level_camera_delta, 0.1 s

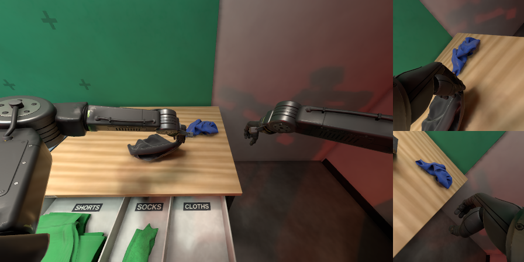R 220 379 394, 0 100 0, -12 0 99, 27, tips 13 20 105, 18 59 106, 3 59 106, -10 60 102, -23 61 92. L -65 425 431, 0 100 0, -20 0 -98, 0, tips 12 -43 103, 18 -40 105, 2 -41 106, -11 -38 103, -24 -40 92. Base. Head 5 40. Camera 683, 0 64 76, 100 0 0

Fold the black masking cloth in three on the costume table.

R510512494500502500499t499499500i500500500r500500500l500500500 L525522491500500500500t507468477i497521488m504513492r500499500 B500500500
